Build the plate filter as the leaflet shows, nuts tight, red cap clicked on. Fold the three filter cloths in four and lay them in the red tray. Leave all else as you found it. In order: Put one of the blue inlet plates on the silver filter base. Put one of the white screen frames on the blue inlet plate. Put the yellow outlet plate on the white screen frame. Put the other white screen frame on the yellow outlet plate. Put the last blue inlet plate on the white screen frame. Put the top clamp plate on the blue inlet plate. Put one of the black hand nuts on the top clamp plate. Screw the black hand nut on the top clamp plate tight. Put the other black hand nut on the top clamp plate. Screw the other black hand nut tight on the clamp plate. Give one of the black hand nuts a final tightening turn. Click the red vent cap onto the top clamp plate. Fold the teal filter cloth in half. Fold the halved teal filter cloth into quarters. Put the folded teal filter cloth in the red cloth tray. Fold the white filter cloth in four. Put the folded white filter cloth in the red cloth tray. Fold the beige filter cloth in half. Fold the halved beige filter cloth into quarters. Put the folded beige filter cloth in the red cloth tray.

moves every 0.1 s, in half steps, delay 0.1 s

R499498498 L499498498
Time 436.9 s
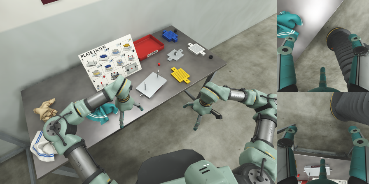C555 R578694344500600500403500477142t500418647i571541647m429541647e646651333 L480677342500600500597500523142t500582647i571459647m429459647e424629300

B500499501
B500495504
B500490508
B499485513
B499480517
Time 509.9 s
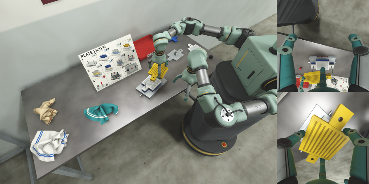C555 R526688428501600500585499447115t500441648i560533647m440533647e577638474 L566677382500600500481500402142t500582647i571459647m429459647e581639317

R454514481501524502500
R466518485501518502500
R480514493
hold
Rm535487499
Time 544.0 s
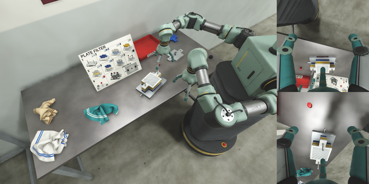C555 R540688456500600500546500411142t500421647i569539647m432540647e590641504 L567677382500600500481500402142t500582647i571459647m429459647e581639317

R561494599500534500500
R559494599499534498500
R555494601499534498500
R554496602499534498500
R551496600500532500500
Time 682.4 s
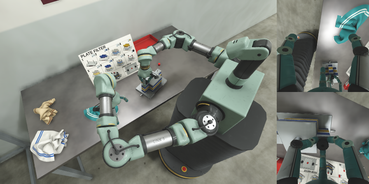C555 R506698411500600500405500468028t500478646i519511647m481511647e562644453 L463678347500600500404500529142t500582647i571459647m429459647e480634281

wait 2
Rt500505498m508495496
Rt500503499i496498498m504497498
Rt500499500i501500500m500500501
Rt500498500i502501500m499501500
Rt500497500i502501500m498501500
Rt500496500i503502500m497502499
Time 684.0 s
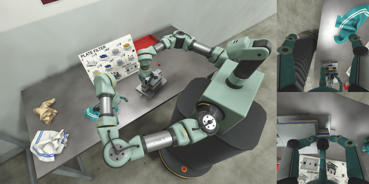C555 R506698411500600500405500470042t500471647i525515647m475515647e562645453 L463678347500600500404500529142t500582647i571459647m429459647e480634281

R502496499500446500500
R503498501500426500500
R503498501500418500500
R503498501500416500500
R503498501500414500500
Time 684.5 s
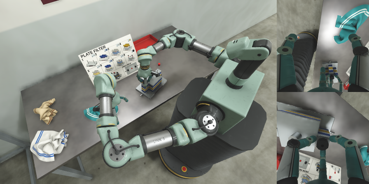C555 R506698411501600500423501436042t500471647i525515647m475515647e562642453 L463678347500600500404500529142t500582647i571459647m429459647e480634281

R504496500500414500500
R504496500500414500500
R504496500500414500500
R503498501500414500500
R503498501500414500500
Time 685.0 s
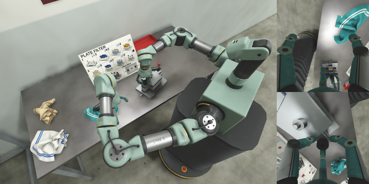C555 R506698411501600500470501404042t500471647i525515647m475515647e562638453 L463678347500600500404500529142t500582647i571459647m429459647e480634281

R503498501500414500500
R504498500500414500500
R504496499500414500500
R504496500500414500500
R504496499500414500500
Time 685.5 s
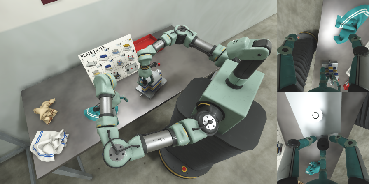C555 R506698411500600501522501402042t500471647i525515647m475515647e562635452 L463678347500600500404500529142t500582647i571459647m429459647e480634281

R504498500500414500500
R504498500500414500500
R503498501500414500500
R504498500500414500500
R503498501500414500500
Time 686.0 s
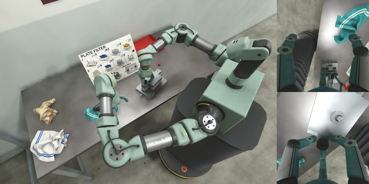C555 R506698411500600501572500431042t500471647i525515647m475515647e563632452 L463678347500600500404500529142t500582647i571459647m429459647e480634281

R504496499500414500500
R502496499500414500500
R502496499500414500500
R504498499500414500500
R504498500500414500500
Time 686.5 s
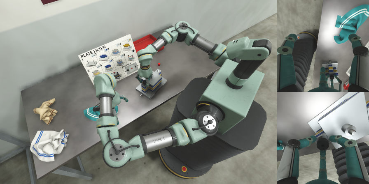C555 R506698411500600501598500482042t500471647i525515647m475515647e563630451 L463678347500600500404500529142t500582647i571459647m429459647e480634281

R504498500500420500500
R504498500500442500500
hold
R502496499
R502496499500496500500
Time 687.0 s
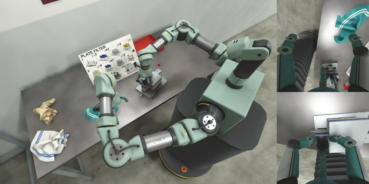C555 R506698411500600501596500529042t500471647i525515647m475515647e563628451 L463678347500600500404500529142t500582647i571459647m429459647e480634281

hold
hold
hold
Rt500505500i495497500m505497500
hold
Rt500505500i495497500m505497500
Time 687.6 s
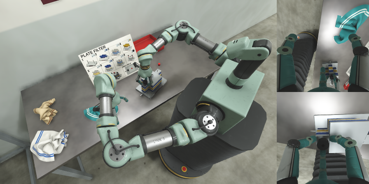C555 R506698411500600501595500530038t500474647i523514647m477514647e563628451 L463678347500600500404500529142t500582647i571459647m429459647e480634281

Rt500505500i495497500m505497500
Rt500505500i499499500m505497500
Rt500501500i498499499m501499499
Rt500503498i494496497m505497497
Rt500506497i490494495m509495495
hold
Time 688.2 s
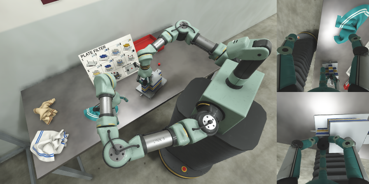C555 R506698411500600501595500530029t500478647i520512647m481511647e563628451 L463678347500600500404500529142t500582647i571459647m429459647e480634281

hold
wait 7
R503498501500508500500
R503498501500536500500
R503498501500568500500
R503496501500594500500
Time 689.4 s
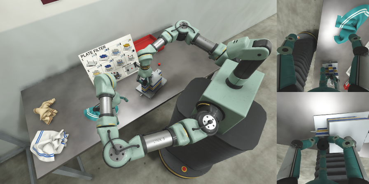C555 R506698411500600501598500522028t500478646i520511646m481511646e563628451 L463678347500600500404500529142t500582647i571459647m429459647e480634280

R503496501501606502500
R504498500501610502500
R504498500501612502500
R504498500498612501500
R504498500498612501500
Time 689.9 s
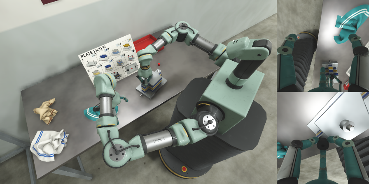C555 R506698411500600501585501447028t500478646i520511646m482511646e563631451 L463678347500600500404500529142t500582647i571459647m429459647e480634281

R504498500498612501500
R504496500500612500500
R504496500500612500500
R504498500500612500500i491497497m507494497
R504498500500612500500
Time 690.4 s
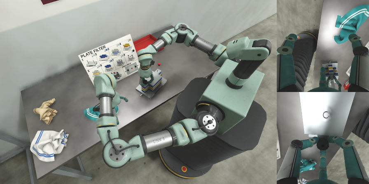C555 R506698411500600500526500403028t500478646i520511646m481511646e563634452 L463678347500600500404500529142t500582647i571459647m429459647e480634281

R504498500500612500500
R504498499500610500500
R502498499500610500500
R502498499501610502500
R503498501501612502500
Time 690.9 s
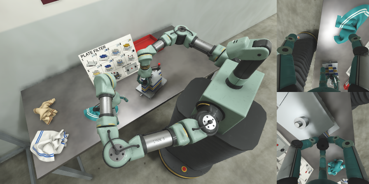C555 R506698411501600500453500411028t500478646i519511646m481511647e562637453 L463678347500600500404500529142t500582647i571459647m429459647e480634281

R504498500501612502500
R504498500500612500500
R504498500498604501500
R504498500500574500500
R504496500500542500500
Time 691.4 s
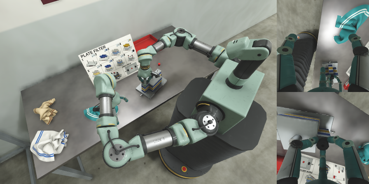C555 R506698411500600500407500463028t500478646i519511646m481511647e562641453 L463678347500600500404500529142t500582647i571459647m429459647e480634281

hold
Ri491495496m509494496
hold
Rt500505498i492496497m508495496
Rt500502499i496498498m504498498
Rt500499500i500501500m499500500
Rt500498500i501501500m499501500
Rt500497500i502501500m498501500
Rt500496500i503502500m497502500
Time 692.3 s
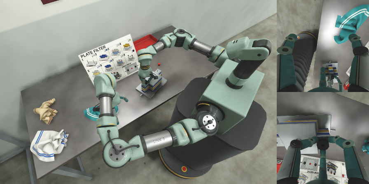C555 R506698411501600500405501470033t500476646i521513647m479512647e562641453 L463678347500600500404500529142t500582647i571459647m429459647e480634281

Rt500495500i504502500m495502500
Rm496502500
hold
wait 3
R503498501500494500500
R502498499500472500500
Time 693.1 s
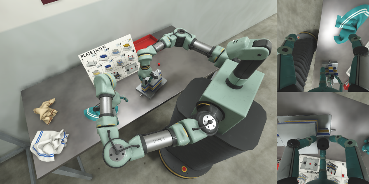C555 R506698411501600500405501470042t500471646i525515647m475515647e562641453 L463678347500600500404500529142t500582647i571459647m429459647e480634281

R502498499500446500500
R502498499500426500500
R504498500500418500500
R504498500500416500500
R504498500500414500500
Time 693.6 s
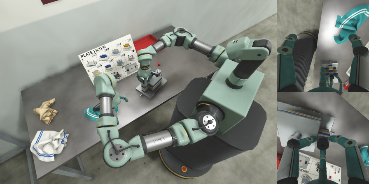C555 R506698411501600500423501436042t500471646i525515647m475515647e562639453 L463678347500600500404500529142t500582647i571459647m429459647e480634281

R503496501500414500500
R503496501500414500500
R504496499500414500500
R504498499500414500500
R504498499500414500500
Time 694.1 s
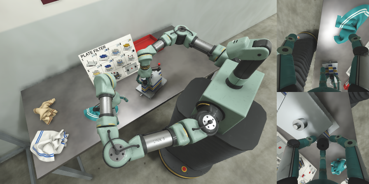C555 R506698411500600501471501404042t500471646i525515647m475515647e562635452 L463678347500600500404500529142t500582647i571459647m429459647e480634281

R502498499500414500500
R503498501500414500500
R503498501500414500500
R504496500500414500500
R504496500500414500500
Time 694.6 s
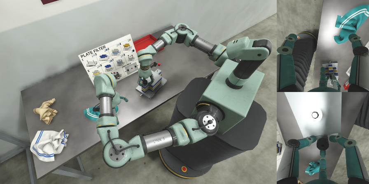C555 R506698411500600501528501404042t500471646i525515647m475515647e563632452 L463678347500600500404500529142t500582647i571459647m429459647e480634281

R504496499500414500500
R504498499500414500500
R502498499500414500500
R503498501500414500500
R503496501500414500500
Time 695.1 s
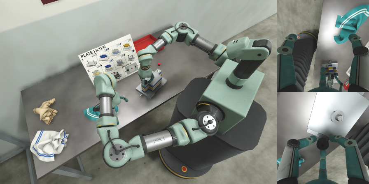C555 R506698410500600501576501435042t500471646i525515647m475515647e563630451 L463678347500600500404500529142t500582647i571459647m429459647e480634281

R504496500500414500500
R504498500500414500500
R504498500500414500500
R503498501500414500500
R503496501500414500500
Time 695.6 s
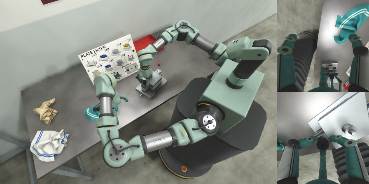C555 R506698411500600500599500488042t500471646i525515647m475515647e563628451 L463678347500600500404500529142t500582647i571459647m429459647e480634281

R504496500500420500500
R504498500500442500500
R504498499500466500500
hold
hold
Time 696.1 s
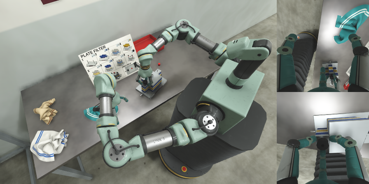C555 R506698411500600500596500529042t500471646i525515647m475515647e563627451 L463678347500600500404500529142t500582647i571459647m429459647e480634281

hold
R503498501
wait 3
Rt500504500i495497500m505497500
hold
Rt500504500m505497500
Rt500504501i495497500m505497500
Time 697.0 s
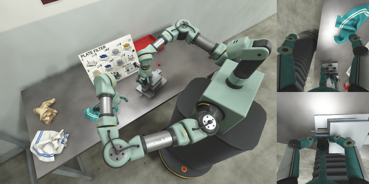C555 R506698411500600500595500530034t500475646i521512647m478512647e563627450 L463678347500600500404500529142t500582647i571459647m429459647e480634281

Rt500504501i498499500m505497500
Rt500505500i500500499m502499500
Rt500502498i496498498m504498498
Rt500505497i491495496m508496496
Rt500506497i490494496m509495495
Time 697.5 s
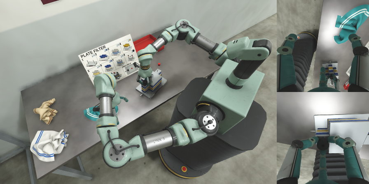C555 R506698411500600500595500530030t500478647i520512647m481511647e563627450 L463678347500600500404500529142t500582647i571459647m429459647e480634281

hold
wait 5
R504496499500508500500
R504496499500536500500
R504496499501568502500
R504496500501594502500
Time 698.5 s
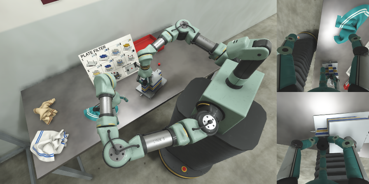C555 R506698411500600500599500517028t500478646i520511647m482511646e563627450 L463678347500600500404500529142t500582647i571459647m429459647e480634280

R504496500499606503500
R504496500498610501500
R504496500498612501500t500507497i489496496m508494496
R503496501500612500500
R502496499500612500500m509494496
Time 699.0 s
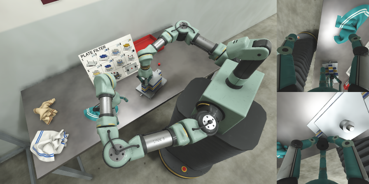C555 R506698411500600500585501447028t500478646i519511647m481511646e563629451 L463678347500600500404500529142t500582647i571459647m429459647e480634280

R504496499500612500500i489495496
R504496499500612500500
R504496499501612502500
R504496499501612502500
R502496499501612502500t500508497
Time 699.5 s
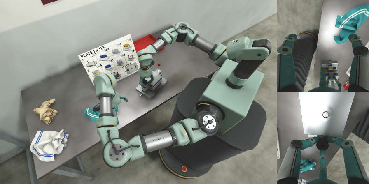C555 R506699411500600501533501406028t500478646i519511647m481511646e563631451 L463678347500600500404500529142t500582647i571459647m429459647e480634280

R502496499500610500500i489495495m510493495
R503496501498610501500
R502496499500610500500i488495495
R503496501501612502500
R503496501501612502500m511493495
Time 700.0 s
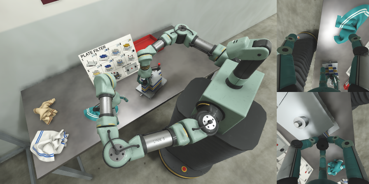C555 R506699410501600501454501411028t500478646i519511647m481510646e562635452 L463678347500600500404500529142t500582647i571459647m429459647e480634280

R504496500501612502500t500509497
R503496501499612503500
R504496500500604500500
R502496499500576500500
hold
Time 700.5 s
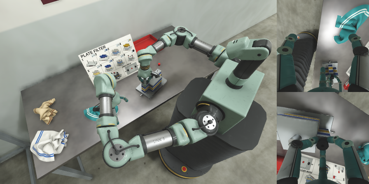C555 R506699410500600500409500458028t500478647i519511647m481511647e562638453 L463678347500600500404500529142t500582647i571459647m429459647e480634280

hold
hold
hold
Re499492496
Rt500504499i495497498m505497498
R504496500t500499500i501500500m500501500
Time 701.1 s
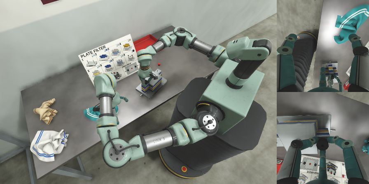C555 R506699410501600500405501470028t500478647i519511647m481511647e562638452 L463678347500600500404500529142t500582647i571459647m429459647e480634281

Rt500498500i501501500m499501500
Rt500497500i502502500m498502500
Rt500497500i503502500m497502500
Rt500495500i505503500m495503500
Ri504502500
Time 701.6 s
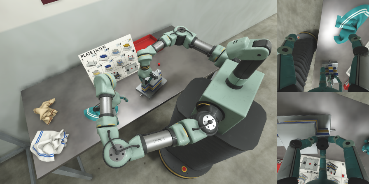C555 R506698410501600500405501470035t500474647i522513647m478513647e562638452 L463678347500600500404500529142t500582647i571459647m429459647e480634280

hold
hold
hold
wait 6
R502498499498456501500
R502498499498412501500
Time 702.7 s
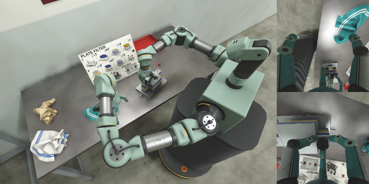C555 R506698410501600500406501467043t500471647i525514647m475515647e562638452 L463678347500600500404500529142t500582647i571459647m429459647e480634281

R503498501498372501500
R503496501500358500500
R504496500500352500500
R504496499499352498500
R504498499499350498500
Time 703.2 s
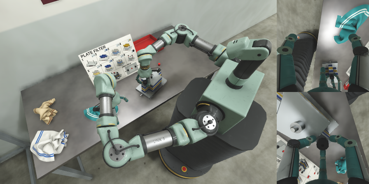C555 R506698410501600500468500405043t500471647i525514647m475515647e562633452 L463678347500600500404500529142t500582647i571459647m429459647e480634281

R502498499499352498500
R504498500497350499500
R503496501498352501500
R504496500498350501500
R504498500500352500500
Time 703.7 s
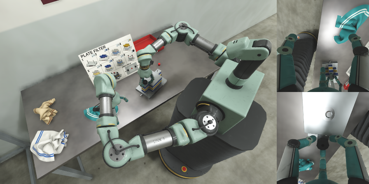C555 R506698410501600500562499422043t500471647i525514647m475515647e562629451 L463678347500600500404500529142t500582647i571459647m429459647e480634281

R504498500500350500500
R502496499499352498500
R502498499499352498500
R502498499499352498500
R503498501498350501500
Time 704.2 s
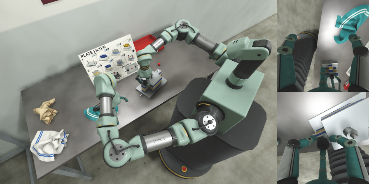C555 R505699410501600501600498510043t500471647i525514647m475515647e562626449 L463678347500600500404500529142t500582647i571459647m429459647e480634281

R504496500497350499500
R504496500497350499500
R504496500499352498500
R504498500500352500500
R504498500498352501500
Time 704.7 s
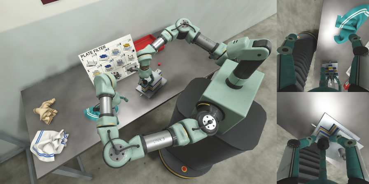C555 R506698410501600501545498589043t500471647i525514647m475515647e562623448 L463678347500600500404500529142t500582647i571459647m429459647e480634281

R503498501498350501500
R503498501497350499500
R503498501499350498500
R504498499499358498500
R504496499500396500500
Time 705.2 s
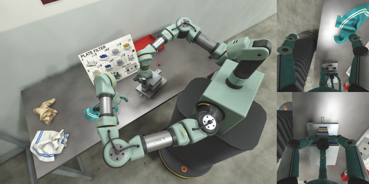C555 R506699411501600501458500591043t500471647i525514647m475515647e563622448 L463678347500600500404500529142t500582647i571459647m429459647e480634281

R504496499500440500500
hold
hold
hold
hold
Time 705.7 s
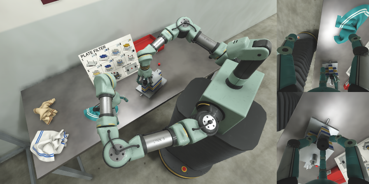C555 R506698410500600501429500570043t500471647i525514647m475515647e563621447 L463678347500600500404500529142t500582647i571459647m429459647e480634281

Rt500506500i495497500m505497500
hold
Rt500506500i495497500m505497500
Rt500506500i495497500m505497500
Rt500506500i495497500m501499500
Rt500501499i497499499
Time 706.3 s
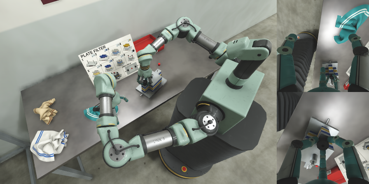C555 R506698410500600501429500570030t500478648i519511648m479512648e563621447 L463678347500600500404500529142t500582647i571459647m429459647e480634281

Rt500507497i492495496m510494496
Rt500512494i486492492m517490492
Rt500513494i485491492m517490491
hold
Rt500512495m516491492
hold
R503496501500506500500
R503496501500536500500
R503496501501572502500
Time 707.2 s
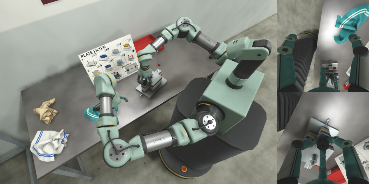C555 R506699410501600501430500571027t500479647i518510646m480511647e563621447 L463678347500600500404500529142t500582647i571459647m429459647e480634281

R502496499501602502500
R502496499501616502500
R502496499501620502500
R504496500501622502500
R504496500501622504500
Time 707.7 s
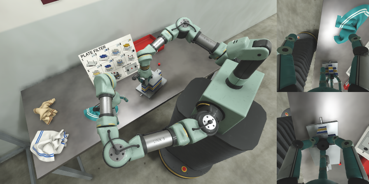C555 R506699410501600501498499600027t500479647i519510647m481512647e563622448 L463678347500600500404500529142t500582647i571459647m429459647e480634281

R504496500501622502500e498516505
R504496500501622502500
R504496500501622502500
R504496500501622502500
R504496499501622502500
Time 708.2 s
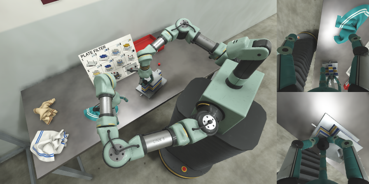C555 R506699410500600501571499570027t500479647i519510647m481512647e563624449 L463678347500600500404500529142t500582647i571459647m429459647e480634281

R504496499501622502500i484493492m514490493
R504496500501624502500
R504496500501624502500
R504496500501624502500
R504496500501622502500i483494492m513490493
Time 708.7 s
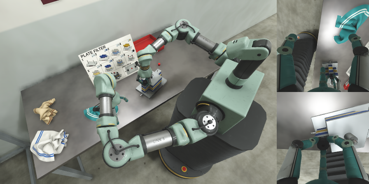C555 R506699410500600501600500495027t500479647i520509647m482512647e563626450 L463678347500600500404500529142t500582647i571459647m429459647e480634280

R504496500501622502500
R504496500501622502500t500513494i481494491m513489492
R504496499501618502500t500514493i479493490m515487491
R504496499500600500500t500516493i477492489m517486490
R504496499500576500500t500517492i476492488m518486489
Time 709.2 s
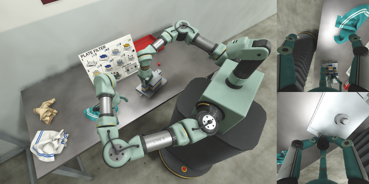C555 R505699411501600501567500426027t500479647i519509647m482511646e562628450 L463678347500600500404500529142t500582647i571459647m429459647e480634280

R504496499500556500500
R504496499500546500500
R504496499500542500500
R504496499500540500500
R504496499501540502500
